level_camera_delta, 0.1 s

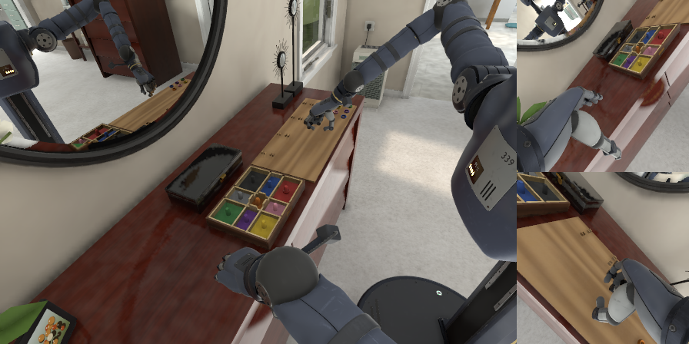R 182 623 946, -1 100 -1, -97 -1 24, 18, tips 17 24 107, 17 70 108, 6 43 74, -10 40 66, -22 39 60. L -50 510 262, 0 100 0, 64 0 -77, 96, tips 15 12 123, 21 -106 124, 4 -106 125, -13 -107 122, -28 -104 102. Base. Camera 1461, -6 65 76, 100 9 0

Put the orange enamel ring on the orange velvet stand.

R526505551501518499501t500499500i500500500m500500499r500500499l500500500 L500500500 B500500500
